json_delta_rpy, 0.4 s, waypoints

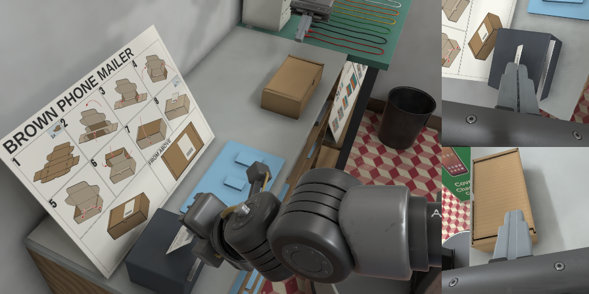R 506 -118 970, 2 82 -57, 100 -3 0, 0. L 456 586 1000, 60 -31 -74, -79 -4 -62, 0. Base. Camera 281 895 1524, 29 -65 -70, -90 -43 2

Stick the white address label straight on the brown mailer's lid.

{"right": {"position": {"x": 0.2, "y": 0.2, "z": -0.2}}, "left": {"position": {"x": 19.4, "y": -156.3, "z": 10.0}, "rotation": {"roll": 3.2, "pitch": 10.6, "yaw": -1.6}}}
